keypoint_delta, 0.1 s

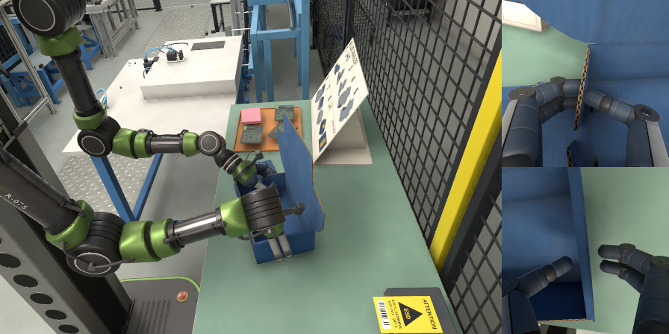R 3 737 565, 20 98 4, 22 0 -98, 31, tips 0 -24 129, 12 23 131, -12 25 133. L 6 757 812, 78 61 12, 11 5 -99, 0, tips 0 5 127, 12 -9 131, -12 -9 130. Base. Camera 788, -6 64 77, 100 10 0

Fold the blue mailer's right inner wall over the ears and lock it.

R499505500503501495501501504t500500500i500500500m500498498 L496510498507493502507493502t500485489i500513492m500515491 B500500500
